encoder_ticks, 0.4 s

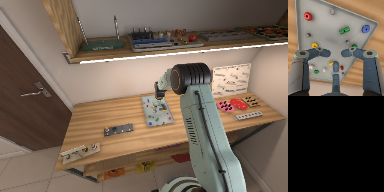R joints 0 49 87 1 40 -79, 566 1 65, 0 1 -100, 21 98 1, 31, tips 0 -24 132, 20 12 133, -20 12 132. Torso joints 320. Base. Camera 48 197 774, 70 -11 -71, -16 -99 0
2050,2611,3036,2061,2498,1152,31,0,-24,132,20,12,133,-20,12,132,320,0,0,2048

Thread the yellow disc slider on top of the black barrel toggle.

2123,2654,2960,2062,2530,1238,32,0,-24,132,21,12,133,-20,12,132,320,0,0,2048
